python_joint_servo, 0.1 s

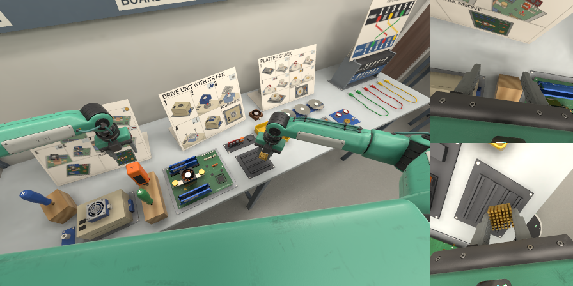R joints 54 55 -79 109 64 -78 -93, 501 -286 929, 1 0 -100, -54 -84 0, 35. L joints 82 57 -103 106 -101 73 -110, 541 312 999, 0 1 -100, 31 -95 -1, 70. Torso joints 800. Base. Camera 128 -10 1581, 58 -7 -81, -13 -99 0
right.servo_j([0.946, 0.966, -1.385, 1.898, 1.123, -1.364, -1.627])
right.gripper.move(0.035)
left.servo_j([1.429, 0.989, -1.792, 1.855, -1.757, 1.277, -1.925])
left.gripper.move(0.070)
torso.move(0.800)
base.move(0.000, 0.000, 0.000)

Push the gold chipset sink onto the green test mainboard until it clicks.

right.servo_j([0.959, 0.865, -1.429, 1.959, 1.075, -1.411, -1.721])
right.gripper.move(0.001)
